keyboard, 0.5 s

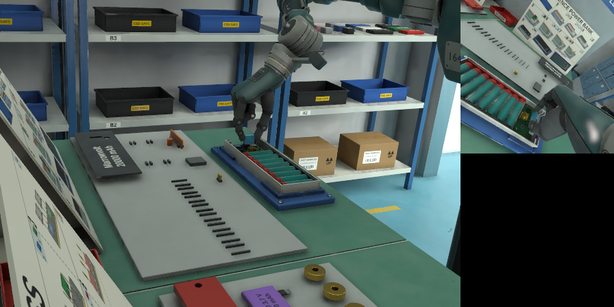R 68 361 1094, -1 100 -1, -91 -1 -42, 9, tips 15 31 124, 16 65 125, 6 44 63, -10 42 56, -22 42 51. Base. Camera 419, 3 35 94, 100 -7 0

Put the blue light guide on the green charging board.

> d1 f9 k1 l1 x9
